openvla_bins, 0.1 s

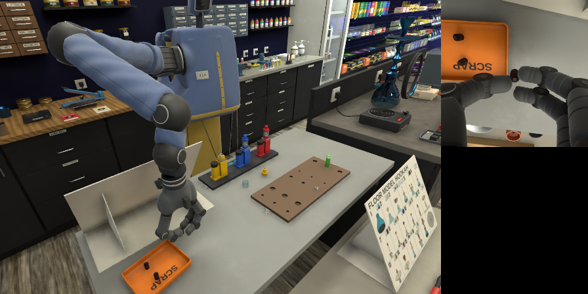R -107 246 703, 5 87 48, 69 -38 61, 4, tips 0 -15 159, 15 13 160, -15 9 160. Base. Camera 640, -5 -88 -48

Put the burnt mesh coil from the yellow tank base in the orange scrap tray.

113 136 120 129 128 127 1 128 128 128 128 128 128 128 128 128 128 128 128
